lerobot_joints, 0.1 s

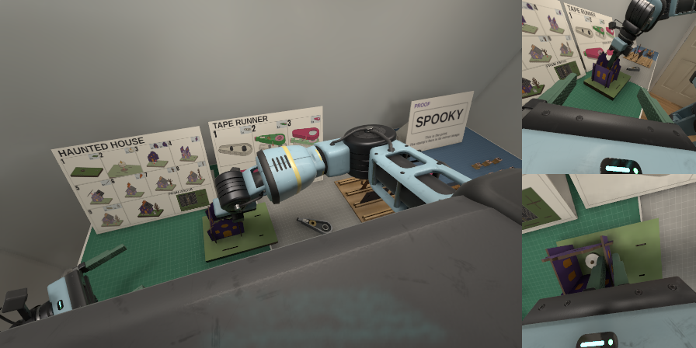R joints 83 18 -100 105 -125 80 -87, 402 -28 80, 26 0 -97, -1 -100 0, 14. L joints -22 27 18 124 110 -63 101, 286 238 160, 45 -88 -14, -89 -46 -1, 109. Torso joints 510. Base. Camera 97 -22 623, 62 -18 -76, -28 -96 0
{"right_j1.pos": 82.6, "right_j2.pos": 18.3, "right_j3.pos": -100.2, "right_j4.pos": 105.4, "right_j5.pos": -125.2, "right_j6.pos": 80.2, "right_j7.pos": -86.6, "right_grip.pos": 13, "left_j1.pos": -21.9, "left_j2.pos": 26.8, "left_j3.pos": 18.3, "left_j4.pos": 123.7, "left_j5.pos": 109.9, "left_j6.pos": -63.3, "left_j7.pos": 100.9, "left_grip.pos": 99, "t1.pos": 510.1, "forward.pos": 0.0, "left.pos": 0.0, "turn_left.pos": 0.0}

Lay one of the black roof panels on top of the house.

{"right_j1.pos": 83.1, "right_j2.pos": 18.5, "right_j3.pos": -99.8, "right_j4.pos": 106.2, "right_j5.pos": -124.7, "right_j6.pos": 80.8, "right_j7.pos": -86.4, "right_grip.pos": 13, "left_j1.pos": -21.8, "left_j2.pos": 26.8, "left_j3.pos": 18.3, "left_j4.pos": 123.7, "left_j5.pos": 109.9, "left_j6.pos": -63.3, "left_j7.pos": 100.9, "left_grip.pos": 99, "t1.pos": 510.2, "forward.pos": 0.0, "left.pos": 0.0, "turn_left.pos": 0.0}
